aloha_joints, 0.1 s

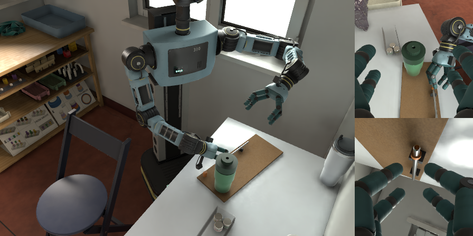R joints 12 -2 -13 95 -130 92 -5, 445 17 72, -2 77 -64, -89 -30 -34, 25, tips 19 -21 131, 19 20 131, -19 20 131, -19 -20 131. L joints 76 60 -65 103 -58 54 -131, 523 104 350, 24 -84 -49, -96 -27 0, 92, tips 19 54 131, 19 -54 131, -19 -54 131, -19 54 131. Torso joints 663. Base. Camera 1160 -525 1066, -68 31 -67, 41 91 1
[1.331, 1.048, -1.132, 1.802, -1.008, 0.944, -2.284, 0.82, 0.019, 0.054, 0.131, 0.019, -0.054, 0.131, -0.019, -0.054, 0.131, -0.019, 0.054, 0.131, 0.216, -0.027, -0.229, 1.660, -2.272, 1.606, -0.087, 0.22, 0.019, -0.021, 0.131, 0.019, 0.020, 0.131, -0.019, 0.020, 0.131, -0.019, -0.020, 0.131, 0.663, 0.000, 0.000, 0.000]

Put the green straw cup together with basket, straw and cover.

[1.331, 1.045, -1.134, 1.806, -1.014, 0.938, -2.279, 0.83, 0.019, 0.054, 0.131, 0.019, -0.055, 0.131, -0.019, -0.055, 0.131, -0.019, 0.054, 0.131, 0.216, -0.026, -0.228, 1.659, -2.271, 1.606, -0.088, 0.23, 0.019, -0.021, 0.131, 0.019, 0.020, 0.131, -0.019, 0.020, 0.131, -0.019, -0.021, 0.131, 0.663, 0.000, 0.000, 0.000]
